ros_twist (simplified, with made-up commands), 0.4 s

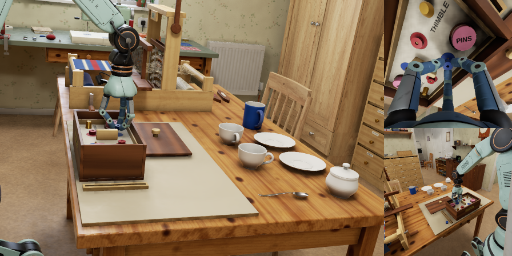R 362 -27 101, 0 -1 -100, 100 -7 0, 15, tips 0 -15 145, 13 8 145, -14 8 145. Base. Camera -51 -1200 524, 47 83 -31, 88 -45 12

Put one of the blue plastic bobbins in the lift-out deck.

twist: {linear: {x: -0.001, y: 0.003, z: -0.022}, angular: {x: 0.02, y: 0.01, z: 0.00}}
gripper: {position: 0.000}
thumb: {thumb_x: 0.000, thumb_y: 0.000, thumb_z: 0.000}
index: {index_x: 0.000, index_y: 0.000, index_z: 0.000}
middle: {middle_x: 0.000, middle_y: 0.000, middle_z: 0.000}
cmd_vel: {linear: {x: 0.000, y: 0.000}, angular: {z: 0.000}}
